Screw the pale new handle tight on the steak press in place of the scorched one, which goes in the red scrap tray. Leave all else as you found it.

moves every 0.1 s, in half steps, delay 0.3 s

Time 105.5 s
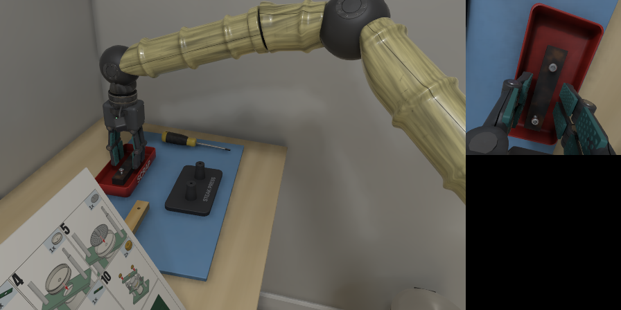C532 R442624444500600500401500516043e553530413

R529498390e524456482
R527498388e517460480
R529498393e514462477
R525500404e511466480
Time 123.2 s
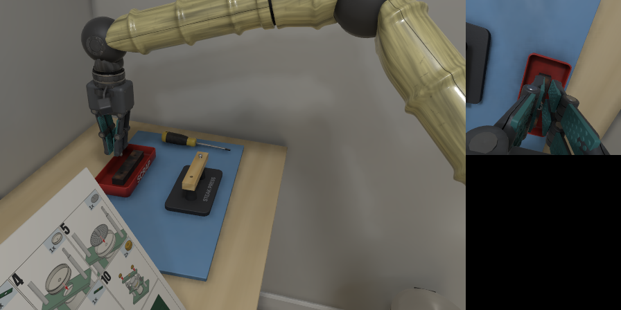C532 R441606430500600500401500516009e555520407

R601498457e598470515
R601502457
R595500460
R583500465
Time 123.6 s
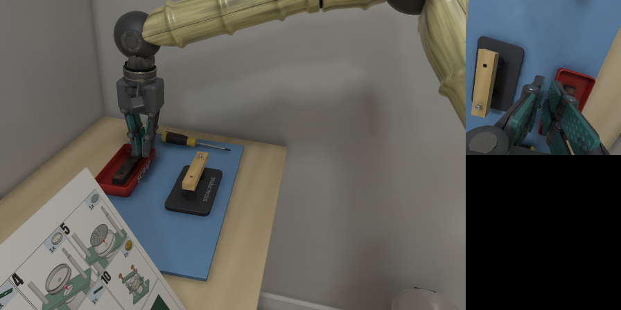C532 R460603423499600501401499516009e573510409

R561504473
R537510484
R518512493
R506508498
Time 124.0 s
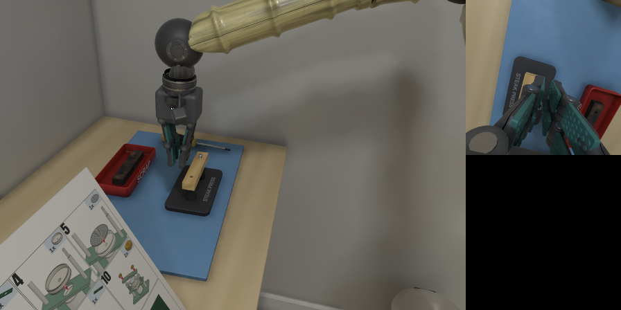C532 R479603415499600501401499517009e592505410

hold
hold
hold
R501510504500500503500e505512509
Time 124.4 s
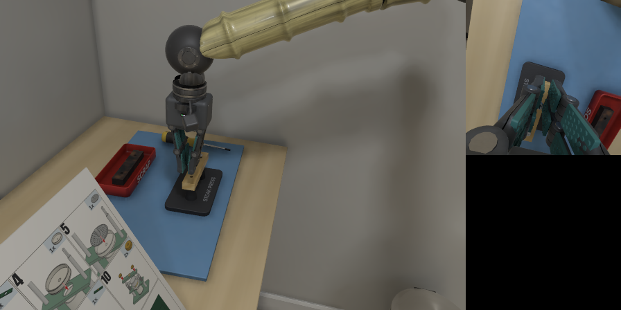C532 R483605413500600500401500516009e596504411

R502518509e506516513
R502520509
R500516503
hold
R500502497
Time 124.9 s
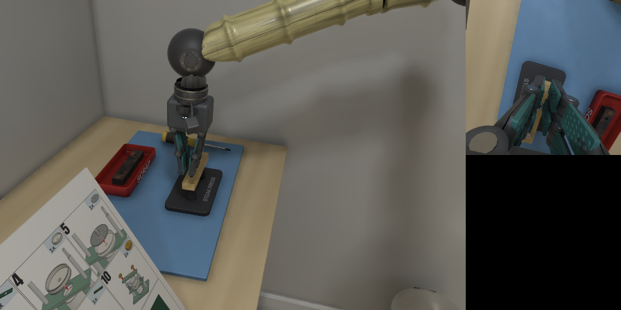C532 R483607414499600500401499517009e597506412

hold
hold
R499508498
R499516498
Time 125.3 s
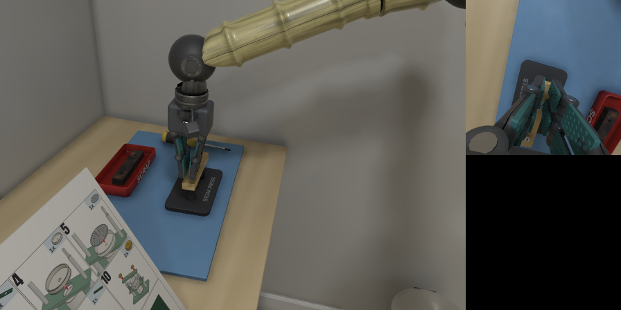C532 R483609415499600500401499517009e596507413

R499518498
R499514498
R499510498
R499508498
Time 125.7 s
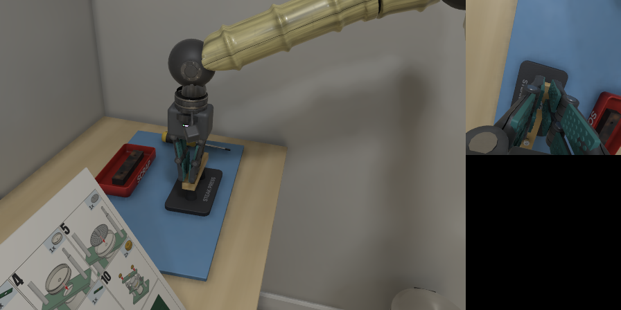C532 R483612415499600500401499516009e596507413

hold
hold
hold
R500498500500500500540
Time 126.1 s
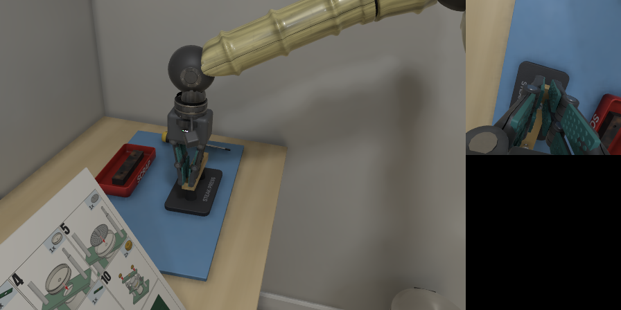C532 R483614415499600500401499517009e595508413

R500498500500500500540
R500498500501500502540
R500500497500500500535
R500500497500500500500
hold
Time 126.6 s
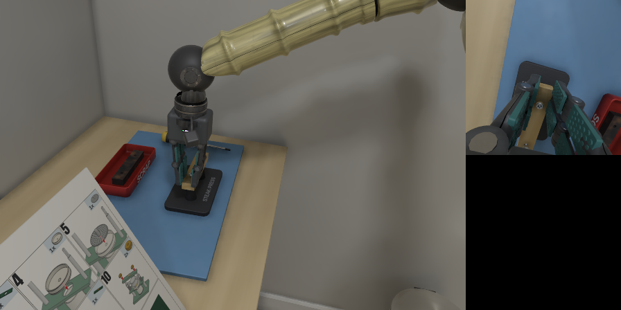C532 R483614415499600500401499517033e595508413

hold
hold
hold
hold
